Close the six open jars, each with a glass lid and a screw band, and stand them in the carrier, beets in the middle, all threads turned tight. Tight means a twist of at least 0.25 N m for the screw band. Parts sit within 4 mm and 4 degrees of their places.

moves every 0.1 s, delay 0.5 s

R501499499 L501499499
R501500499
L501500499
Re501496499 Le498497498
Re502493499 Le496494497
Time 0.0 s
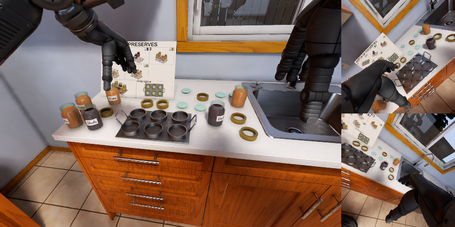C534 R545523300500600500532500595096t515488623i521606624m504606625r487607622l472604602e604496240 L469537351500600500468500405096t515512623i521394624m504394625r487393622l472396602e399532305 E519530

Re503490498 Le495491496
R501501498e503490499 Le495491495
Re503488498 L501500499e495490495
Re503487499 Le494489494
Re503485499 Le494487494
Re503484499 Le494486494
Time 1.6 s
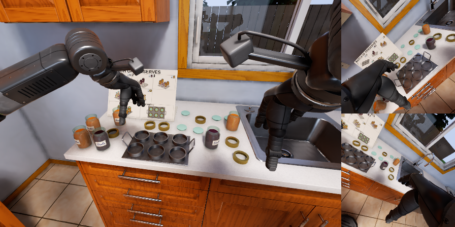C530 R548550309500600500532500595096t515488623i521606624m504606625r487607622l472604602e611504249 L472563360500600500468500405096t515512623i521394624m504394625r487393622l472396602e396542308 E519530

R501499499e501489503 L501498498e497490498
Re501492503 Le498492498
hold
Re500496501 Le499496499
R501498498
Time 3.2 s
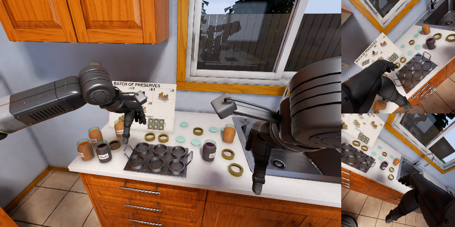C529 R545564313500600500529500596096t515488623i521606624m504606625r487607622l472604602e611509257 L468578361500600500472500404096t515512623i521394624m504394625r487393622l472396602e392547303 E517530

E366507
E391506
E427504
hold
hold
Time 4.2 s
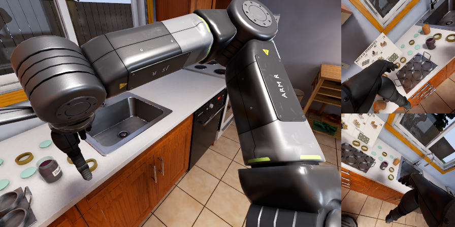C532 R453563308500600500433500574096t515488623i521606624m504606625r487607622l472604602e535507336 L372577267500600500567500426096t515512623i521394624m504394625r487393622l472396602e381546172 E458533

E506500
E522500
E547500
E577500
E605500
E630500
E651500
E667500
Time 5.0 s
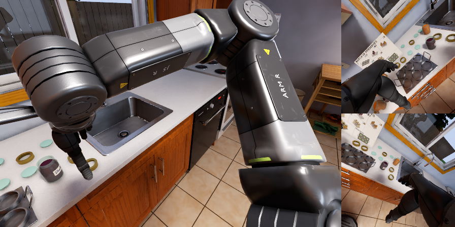C532 R458563312500600500438500579096t515488623i521606624m504606625r487607622l472604602e542507333 L374577276500600500562500422096t515512623i521394624m504394625r487393622l472396602e378546180 E462533

E676500
E679500
E675500
E666500
E651500
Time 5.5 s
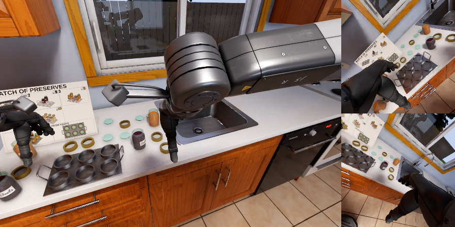C533 R519563322500600500500500600096t515488623i521606624m504606625r487607622l472604602e598507288 L431577346500600500500500400096t515512623i521394624m504394625r487393622l472396602e375546268 E500533

E630500
E604500
E575500
E545500
hold
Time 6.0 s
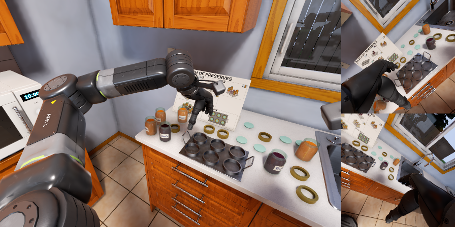C533 R586563275500600500578500562096t515488623i521606624m504606625r487607622l472604602e609507191 L550577358500600500422500438096t515512623i521394624m504394625r487393622l472396602e454546354 E552533

hold
hold
hold
hold
hold
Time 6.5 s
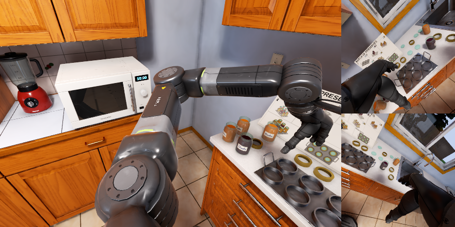C533 R598563239500600500596500527096t515488623i521606624m504606625r487607622l472604602e586507154 L596577330500600500404500473096t515512623i521394624m504394625r487393622l472396602e507546364 E575533

hold
R498500499501500501500
R496501500502500503500
R492504501504501506500
R488506503506502510500
R482508505508502514500
R478508506509503518500
R474507507511504522500
R470504508513505526500
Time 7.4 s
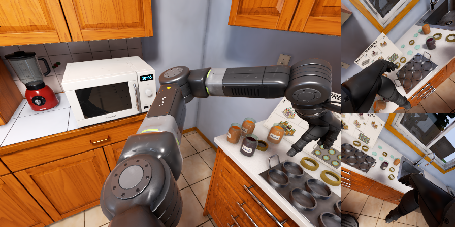C533 R597563239497600501596502526096t515488623i521606624m504606625r487607622l472604602e586508152 L597577329500600500404500473096t515512623i521394624m504394625r487393622l472396602e508546363 E575533

R466501509514507530500e512528489
R465496509515508533500
R465490509515510537500
R465482509516511541500
R468474507515513544500e507538482
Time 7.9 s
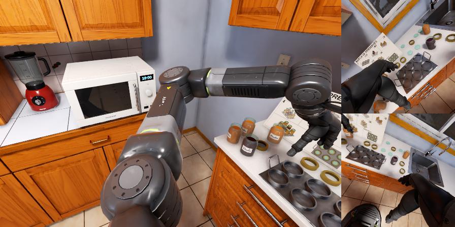C533 R586567243470594517594526523096t515488623i521606624m504606625r487607622l472604602e590516149 L597577329500600500404500473096t515512623i521394624m504394625r487393622l472396602e508546363 E575533

R474466504515515547500e504540482
R482459501514516550500e501542480
R491454498513516553500e497541478
R502449495511517556500e494540477
R516446491510518560500e491541478
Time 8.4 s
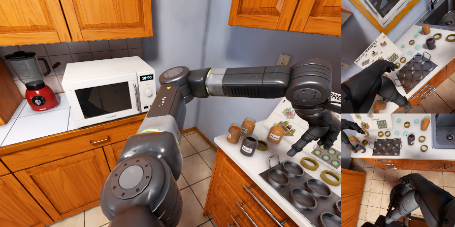C533 R567561249428553545567571522096t515488623i521606624m504606625r487607622l472604602e594531143 L597577329500600500404500473096t515512623i521394624m504394625r487393622l472396602e508546364 E575533

R531446488509519563500
R547450486509520568500
R561457485508521571500
R570470484507521570500e485529484
R572485485506519565500
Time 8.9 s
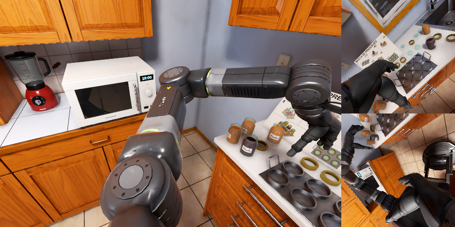C532 R562537250433474570496595531096t515488623i521606624m504606625r487607622l472604602e592550132 L597577329500600500404500473096t515512623i521394624m504394625r487393622l472396602e508546364 E575533

R570499485506518562500
R566511484506517559500
R560521482506517557500
R554530481507517554500
R548538479507517553500e495514498
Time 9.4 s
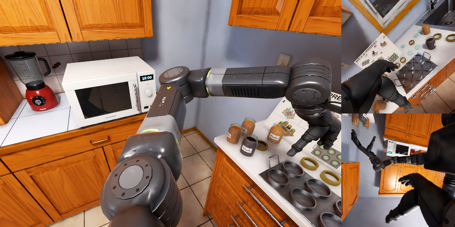C532 R592515244521435573426539555096t515488623i521606624m504606625r487607622l472604602e585564124 L597577329500600500404500473096t515512623i521394624m504394625r487393622l472396602e508546364 E575533

R540544477507517551500
R533548474507518550500
R524552474507518548500
R516554473507519545500
R508554472506519542500
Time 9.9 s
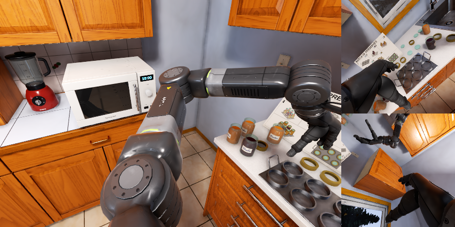C532 R625526236583484553445463575096t515488623i521606624m504606625r487607622l472604602e582572121 L597577329500600500404500473096t515512623i521394624m504394625r487393622l472396602e508546364 E575533

R502553472505520540500e495510497
R496549472504519537500e496509500
R491546474503519534500e496509498
R487543473502519532500e496505498
R484538475501518528500e496505499
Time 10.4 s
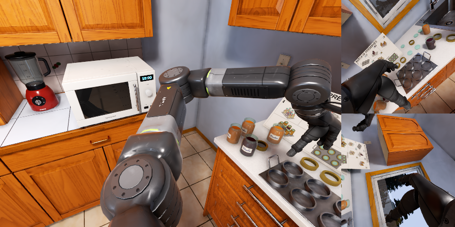C532 R639554222581551529514435575096t515488623i521606624m504606625r487607622l472604602e579575119 L597577329500600500404500473096t515512623i521394624m504394625r487393622l472396602e508546364 E575533

R482534475499517526500e497505499
R482529478499516522500e497504499
R482525480498514520500e498504499
R482521482498513517500e498503499
R484517483498511515500e498503500
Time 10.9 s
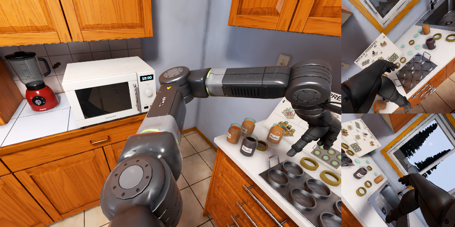C532 R634579209544589513570457557096t515488623i521606624m504606625r487607622l472604602e576579118 L597577329500600500404500473096t515512623i521394624m504394625r487393622l472396602e508546364 E575533

R486513486498509512500e498503500
R488510489498508509500
R491507492498506506500
R494504494498504504500
R497502497499502503500
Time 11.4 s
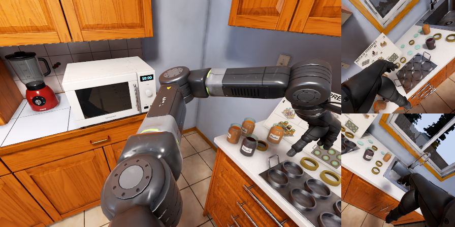C532 R625593198513599504592487537096t515488623i521606624m504606625r487607622l472604602e575581118 L597577329500600500404500473096t515512623i521394624m504394625r487393622l472396602e508546364 E575533

hold
hold
R499499499
hold
hold
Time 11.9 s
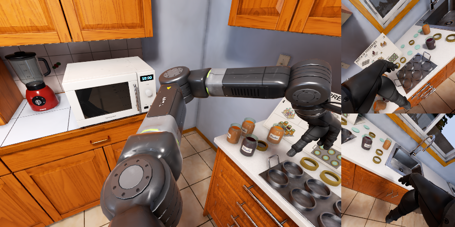C532 R620597193501600500596499526096t515488623i521606624m504606625r487607622l472604602e574581117 L597577329500600500404500473096t515512623i521394624m504394625r487393622l472396602e508546364 E575533

Lr500501500
Li501500500m501500500r500518501l500505503
R500499500 Li502500500r500547490l503533506
Li502500500m502500500r502562461l507560489
Lr503544450l507557460
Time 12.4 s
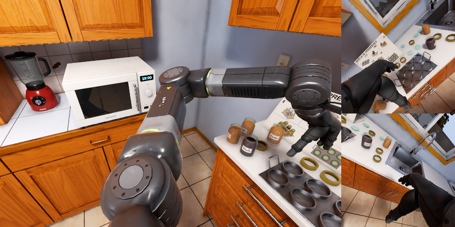C532 R619598193500600500596500526096t515488623i521606624m504606625r487607622l472604602e574581117 L597577329500600500404500473096t515512623i521394624m504394625r487393622l472396602e508546364 E575533

Lr502518458l502530455
Ll501505469
Ll500499491
Lr500500497l501499496
Rr500499500
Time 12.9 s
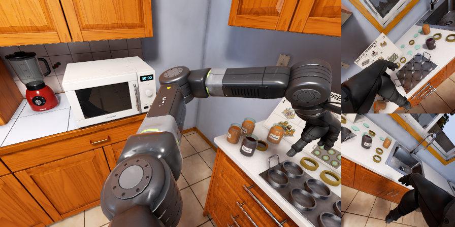C532 R620598193500600500596500526096t515488623i521606624m504606625r487607622l472604602e574581118 L597577329500600500404500473096t515512623i523394624m506394625r489457587l478456591e508546364 E575533

Ri501500500m501500500r500482501l500495503
Ri502500500r501452490l503467506 Ll500500499
Ri502500500m502500500r502438461l507440489
Rr502456449l507443460
Rl502470455
Rr501498481l500496471
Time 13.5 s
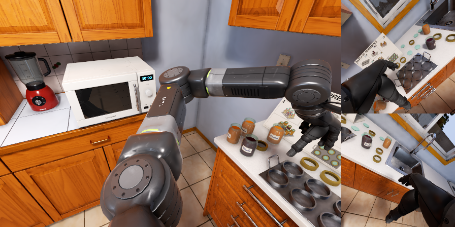C532 R620598193500600500596500526096t515488623i521606624m504606625r487602622l472603603e574581118 L597577329500600500404500473096t515512623i523394624m506394625r490460566l479461560e508546364 E575533

Rl501501489
Rr500500495l501500495 E499500
E488502
E467506
E437511
